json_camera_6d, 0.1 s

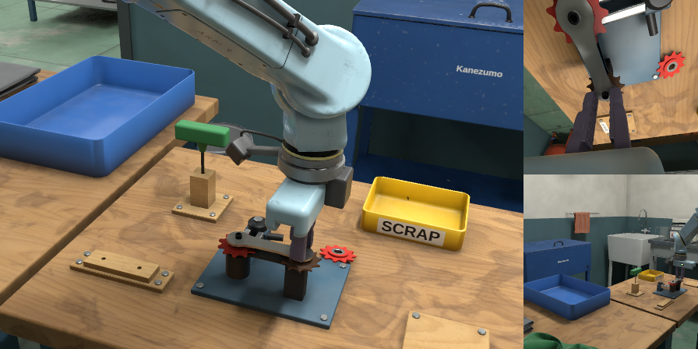R 48 72 671, -4 87 49, 37 -44 82, 16. Camera 1272, 4 -88 -48
{"arm": {"position": [0.048, 0.072, 0.671], "rotation": [-0.929, -0.212, 0.303, 0.367, -0.440, 0.820], "gripper": 0.016}}

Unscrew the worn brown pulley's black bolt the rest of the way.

{"arm": {"position": [0.050, 0.073, 0.669], "rotation": [-0.628, -0.400, 0.667, 0.777, -0.281, 0.563], "gripper": 0.016}}
